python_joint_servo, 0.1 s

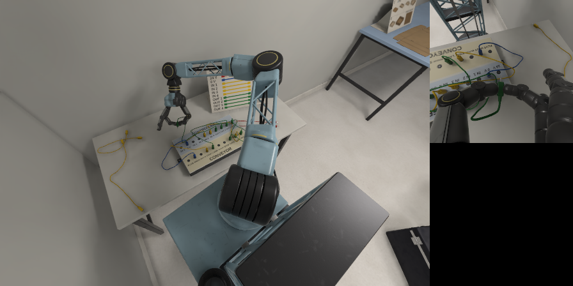R joints 56 85 75 95 -50 87 -28, 615 -46 175, -50 37 -79, 51 85 7, 7, tips 0 -17 158, 30 94 177, 0 13 159, -30 97 175. Torso joints 635. Base. Head -37 58. Camera -4 161 972, 43 -32 -85, -60 -80 0
arm.servo_j([0.974, 1.481, 1.316, 1.661, -0.866, 1.526, -0.489])
arm.gripper.move(0.007)
arm.move_thumb(0.000, -0.017, 0.158)
arm.move_index(0.030, 0.094, 0.177)
arm.move_middle(0.000, 0.013, 0.159)
arm.move_ring(-0.030, 0.097, 0.175)
torso.move(0.635)
base.move(0.000, 0.000, 0.000)
head.move(-0.646, 1.009)

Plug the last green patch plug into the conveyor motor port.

arm.servo_j([0.944, 1.449, 1.314, 1.727, -0.952, 1.573, -0.605])
arm.gripper.move(0.000)
arm.move_thumb(0.000, -0.004, 0.150)
arm.move_middle(0.000, -0.009, 0.146)
arm.move_ring(-0.030, 0.094, 0.177)
torso.move(0.634)
